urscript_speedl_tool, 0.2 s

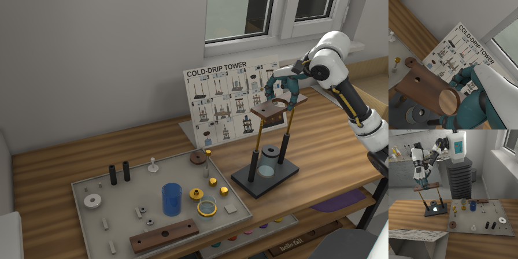R 274 518 852, 0 100 0, -62 0 78, 54, tips 14 12 124, 24 81 125, 6 81 125, -10 43 56, -22 42 51. Base. Camera 825, 2 60 80, 100 -4 0

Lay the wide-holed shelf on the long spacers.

speedl(in_tool([-0.010, -0.002, 0.044, -0.01, -0.03, 0.02]), a=5)
rq_move(149)
set_thumb([0.000, 0.000, 0.000])
set_index([0.000, 0.000, 0.000])
set_middle([0.000, 0.000, 0.000])
set_ring([0.000, 0.000, 0.000])
set_little([0.000, 0.000, 0.000])
set_base([0.000, 0.000, 0.00])
